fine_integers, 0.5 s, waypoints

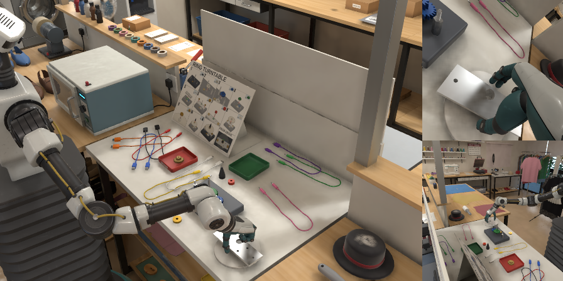R 468 -570 893, -1 0 -100, 99 13 0, 70, tips 15 4 124, 24 89 126, 7 89 125, -10 40 66, -21 39 60. Camera -84 -1423 1955, 41 73 -55, 86 -51 -5
46839,-57039,89296,-20668,-23598,38,7018,1480,399,12434,2356,8922,12562,665,8913,12525,-984,3994,6564,-2141,3917,5961

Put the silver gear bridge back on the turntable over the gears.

46821,-57089,89211,-20687,-23609,44,6045,1480,899,12434,2356,8522,12562,665,8413,12525,-984,3957,6512,-2077,3902,5914
